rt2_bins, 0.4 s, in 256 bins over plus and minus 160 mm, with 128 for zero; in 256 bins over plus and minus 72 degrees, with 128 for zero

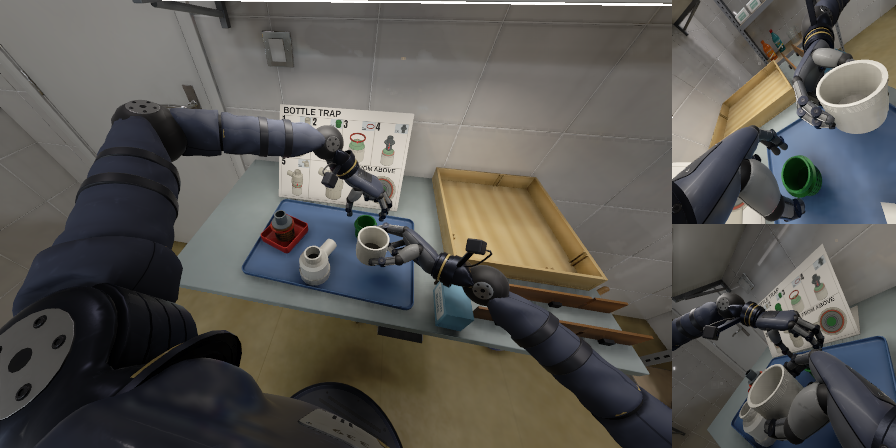R 434 103 122, -41 88 -24, 90 43 0, 61, tips 15 8 125, 24 83 125, 6 84 125, -10 42 56, -22 42 50. L 551 167 95, 0 0 -100, -35 94 0, 72, tips 15 -3 124, 24 -90 126, 6 -90 125, -10 -40 66, -22 -39 60. Camera 121 36 534, 60 31 -74, 46 -89 0

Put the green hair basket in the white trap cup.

0 128 128 128 128 128 128 133 128 128 128 128 128 128 128 128 128 128 128 128 128 128 128 130 126 125 128 129 129 65 128 128 128 128 128 128 128 128 128 128 128 128 128 128 128
